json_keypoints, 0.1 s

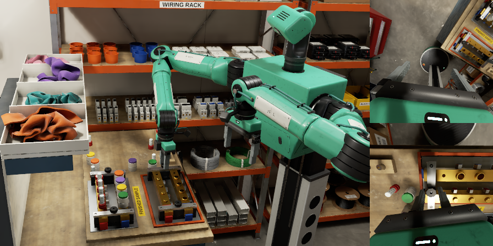R 378 -324 96, 1 0 -100, 17 99 0, 34. L 400 141 395, 0 0 -100, 0 -100 0, 110. Base. Camera 1224 999 1039, -52 -74 -43, -83 55 6
{"right": {"points": [376.7, -323.6, 216.1, 373.3, -350.4, 96.2, 382.5, -297.4, 96.1]}, "left": {"points": [400.3, 140.6, 515.0, 400.0, 75.6, 395.0, 400.1, 205.6, 395.1]}, "base": [0.0, 0.0, 0.000]}

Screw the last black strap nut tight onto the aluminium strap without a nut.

{"right": {"points": [377.3, -323.6, 215.9, 373.6, -350.0, 95.8, 382.8, -297.0, 95.9]}, "left": {"points": [400.2, 140.6, 515.1, 400.1, 75.6, 395.2, 400.1, 205.6, 395.1]}}
